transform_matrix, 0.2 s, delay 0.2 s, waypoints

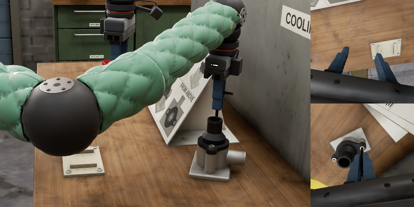R 805 -355 143, 0 0 -100, 61 80 0, 6. L 599 -220 203, 0 0 -100, -45 -89 0, 56. Base. Camera 367 -1386 543, 25 90 -34, 97 -26 4
right matrix: -0.795 0.606 -0.003 0.805 0.606 0.795 0.003 -0.355 0.004 0.001 -1.000 0.143; gripper: 0.006
left matrix: 0.894 -0.448 -0.004 0.599 -0.448 -0.894 -0.002 -0.220 -0.003 0.004 -1.000 0.203; gripper: 0.056
base: 0.000 0.000 0.000

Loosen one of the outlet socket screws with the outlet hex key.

right matrix: -0.803 0.596 -0.003 0.804 0.596 0.803 0.002 -0.355 0.003 0.000 -1.000 0.139; gripper: 0.000
left matrix: 0.888 -0.461 -0.004 0.598 -0.461 -0.888 -0.011 -0.220 0.001 0.012 -1.000 0.203
base: 0.000 0.000 -0.001
